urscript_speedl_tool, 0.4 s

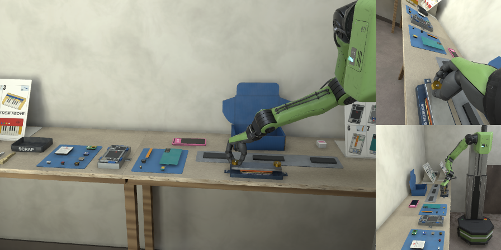R 187 625 1339, -3 100 4, -70 -6 71, 20, tips 14 30 124, 25 65 125, 6 64 125, -10 41 62. Base. Camera 675, 0 34 94, 100 0 0

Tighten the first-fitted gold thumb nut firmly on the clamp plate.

speedl(in_tool([0.000, 0.001, 0.000, 0.18, 0.04, 1.20]), a=5)
rq_move(246)
set_thumb([0.008, 0.022, -0.016])
set_index([-0.002, -0.009, -0.006])
set_middle([-0.001, -0.011, -0.008])
set_ring([0.000, 0.000, -0.006])
set_base([0.000, 0.000, 0.000])
